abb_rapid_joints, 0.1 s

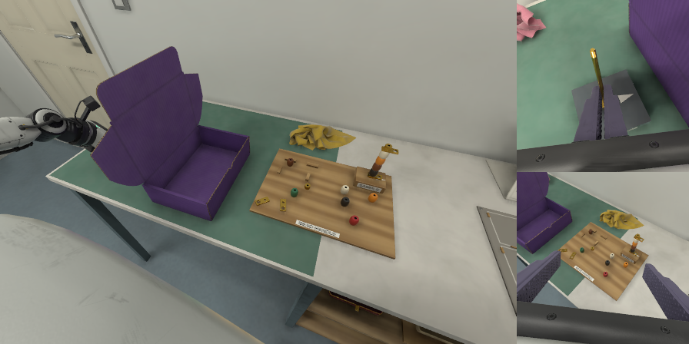R joints 72 61 -20 134 -82 90 35, 397 -168 428, 57 52 -64, 61 -78 -10, 128. L joints 110 99 -131 82 -64 28 -43, 464 638 88, 69 -2 -72, -11 -99 -8, 5. Torso joints 385. Base. Head 27 47. Camera 141 36 554, 61 31 -73, 45 -89 0
T_ROB_R: MoveAbsJ [72.1,61.4,-20.5,133.5,-82.1,89.5,34.6], vmax, fine, tool0;
T_ROB_R: g_MoveTo 128.0;
T_ROB_L: MoveAbsJ [109.6,99.1,-130.9,82.3,-63.6,28.1,-43.0], vmax, fine, tool0;
T_ROB_L: g_MoveTo 4.9;
Set_torso [385.0];
Set_base [0.0,0.0,0.0];
Set_head [26.9,47.0];

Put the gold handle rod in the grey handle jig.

T_ROB_L: MoveAbsJ [105.9,98.2,-129.3,81.7,-59.9,26.6,-45.7], vmax, fine, tool0;
T_ROB_L: g_MoveTo 0.0;
Set_head [26.8,47.0];
